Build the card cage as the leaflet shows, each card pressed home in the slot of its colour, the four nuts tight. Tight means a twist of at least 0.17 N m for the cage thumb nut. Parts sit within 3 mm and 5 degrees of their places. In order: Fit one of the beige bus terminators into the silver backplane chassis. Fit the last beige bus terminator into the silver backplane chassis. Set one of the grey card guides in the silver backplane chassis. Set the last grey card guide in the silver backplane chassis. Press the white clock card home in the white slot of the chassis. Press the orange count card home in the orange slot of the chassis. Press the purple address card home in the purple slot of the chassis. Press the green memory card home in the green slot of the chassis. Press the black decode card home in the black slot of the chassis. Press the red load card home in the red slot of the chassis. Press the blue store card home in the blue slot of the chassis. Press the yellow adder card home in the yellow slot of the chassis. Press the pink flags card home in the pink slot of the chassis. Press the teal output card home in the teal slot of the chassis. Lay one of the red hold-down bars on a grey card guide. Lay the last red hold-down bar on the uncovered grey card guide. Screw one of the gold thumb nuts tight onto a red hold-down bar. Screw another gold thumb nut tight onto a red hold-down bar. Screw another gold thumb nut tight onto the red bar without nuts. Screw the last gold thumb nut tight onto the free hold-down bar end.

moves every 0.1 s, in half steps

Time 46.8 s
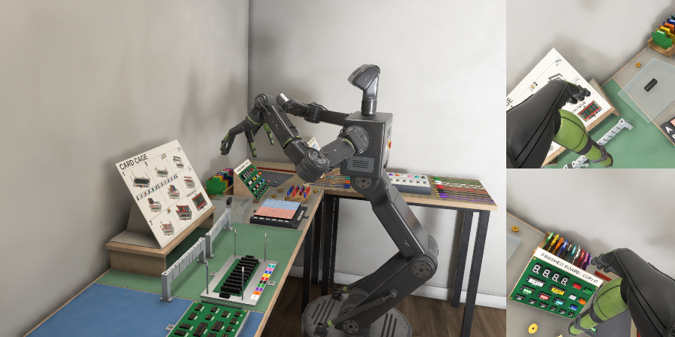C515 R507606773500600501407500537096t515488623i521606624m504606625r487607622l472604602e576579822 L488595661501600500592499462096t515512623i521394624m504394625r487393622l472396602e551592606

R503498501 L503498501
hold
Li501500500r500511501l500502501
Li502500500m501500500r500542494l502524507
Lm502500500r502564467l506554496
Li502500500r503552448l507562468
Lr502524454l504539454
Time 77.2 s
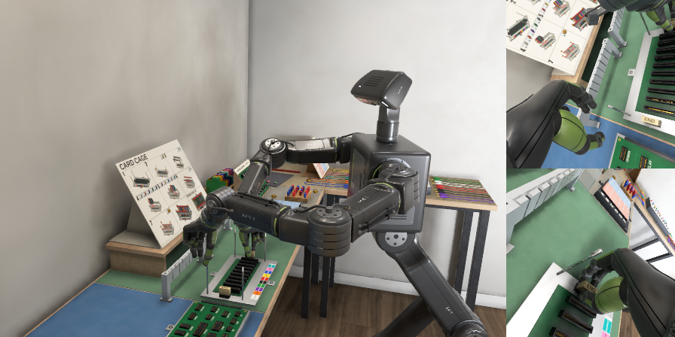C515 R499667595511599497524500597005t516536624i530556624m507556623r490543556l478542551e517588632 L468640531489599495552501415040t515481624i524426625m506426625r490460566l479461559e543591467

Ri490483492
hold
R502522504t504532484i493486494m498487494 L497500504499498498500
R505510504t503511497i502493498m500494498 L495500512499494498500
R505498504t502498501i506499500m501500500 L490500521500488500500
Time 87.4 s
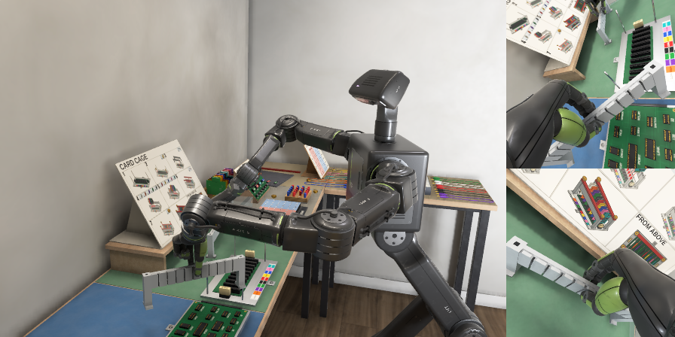C515 R469656633501600500402501519006t515535624i526556625m508557625r491541558l479540553e535574684 L467637507500600500534500406006t516466624i521443625m506445625r490460561l482465560e545592465

Ri493478489r499501498l500501499
hold
hold
Rt506541477r500501499l502498504
hold
Rl502498504
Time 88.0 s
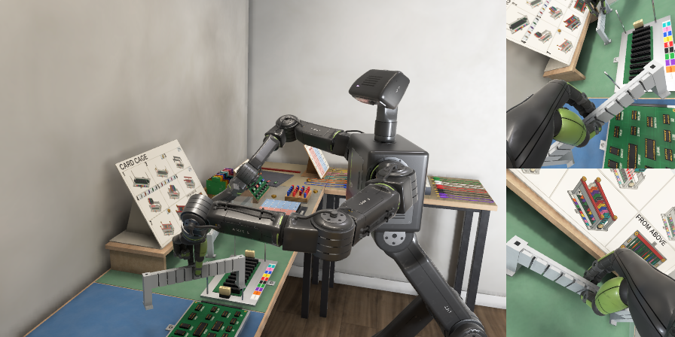C515 R468656633500600500402501519006t515535624i525556625m508557625r490542556l480539554e535574684 L467637507500600500534500406006t516466624i521443625m506445625r490460561l482465560e545592465

Rl502498504
Rl502498504
Rl502498503
hold
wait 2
R503466496
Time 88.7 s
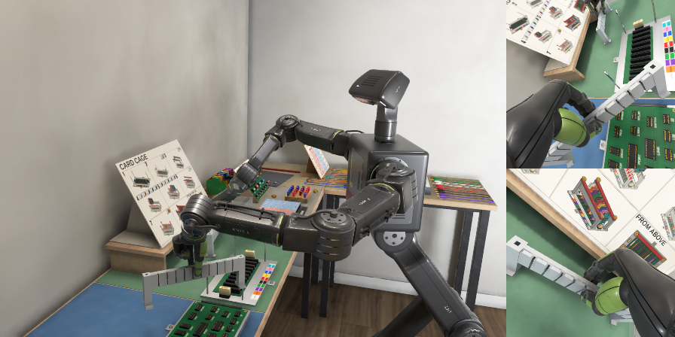C515 R468656633500600500402501519006t515535624i525556625m508557625r490542556l481536559e535574684 L467637507500600500534500406006t516466624i521443625m506445625r490460561l482465560e545592465

R503434489
R507412465501500502500
R511412443e487450466
R513428417502502499500
R516450400500504500500
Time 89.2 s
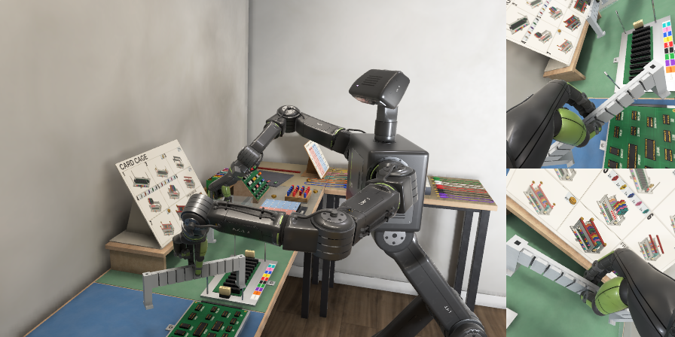C515 R470636621500600500402500520006t515535624i525556625m508557625r490542556l481536559e533563678 L467637507500600500534500406006t516466624i521443625m506445625r490460561l482465560e545592465

R517468390500504500500
R517474390500504500500
R519478389500504500500
R519478389500504500500
R518478392500504500500e478490397
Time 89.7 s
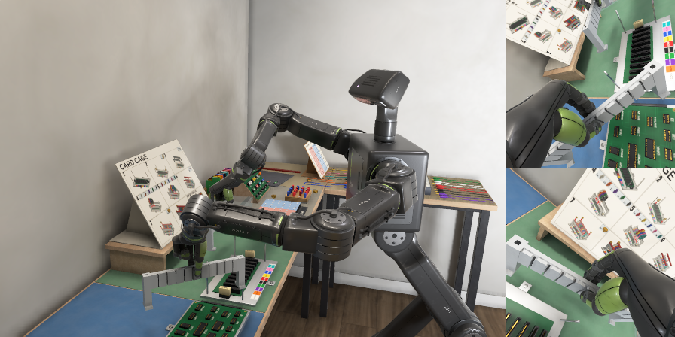C515 R474629590500600500403500524006t515535624i525556625m508557625r490542556l481536559e523559654 L467637507500600500534500406006t516466624i521443625m506445625r490460561l482465560e545592465

R518478396500504500500e486490399
R514480414
R511484438498502501500
R507490469
hold
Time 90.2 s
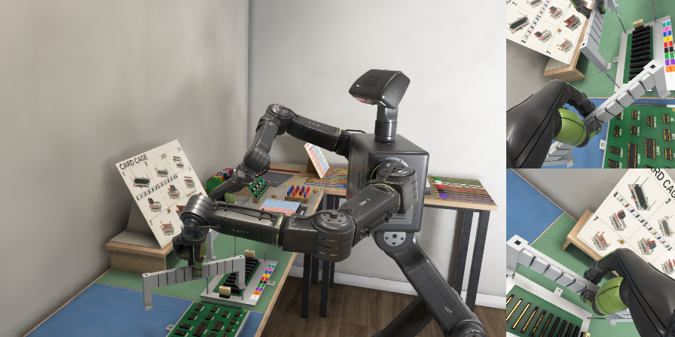C515 R477626569500600500404500526006t515535624i525556625m508557625r490542556l481536559e521558635 L467637506500600500534500406006t516466624i521443625m506445625r490460561l482465560e545592465

hold
hold
hold
hold
R503498501501504502500
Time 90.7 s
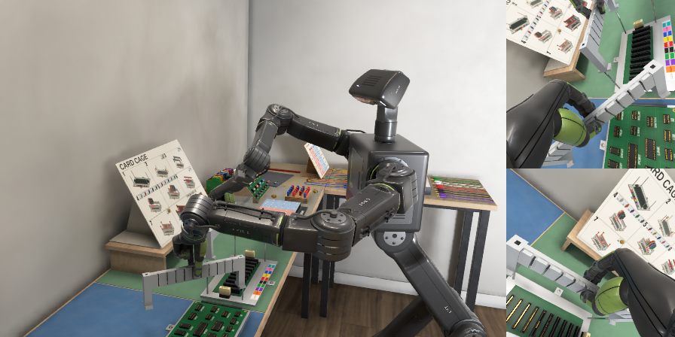C515 R477626569500600500404500526006t515535624i525556625m508557625r490542556l481536559e521558635 L467637507500600500534500406006t516466624i521443625m506445625r490460561l482465560e545592465

R502498499504506503500
R502496499505506504500
R502496499502506504500
R503496501501504502500
hold
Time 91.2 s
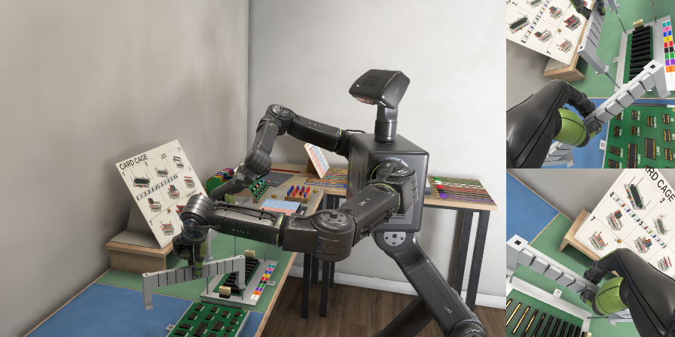C515 R477626568498600503405497531006t515535624i525556625m508557625r490542556l481536559e522558632 L467637506500600500534500406006t516466624i521443625m506445625r490460561l482465560e545592465

R502496504
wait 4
R504498503
hold
hold
hold
R502504504
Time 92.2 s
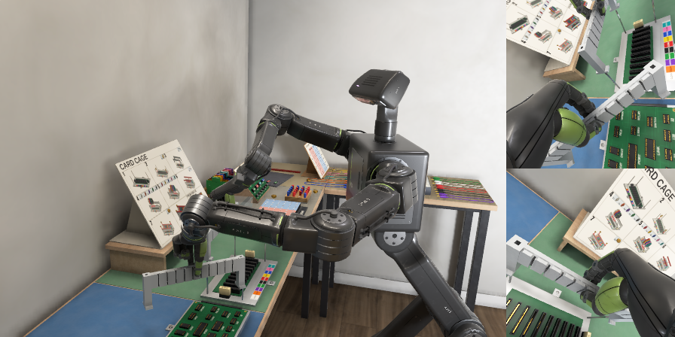C515 R477626568498600503405497531006t515535624i525556625m508557625r490542556l481536559e522558632 L467637507500600500534500406006t516466624i521443625m506445625r490460561l482465560e545592465

R502512504
R504520503
R504524503
R503516501
hold
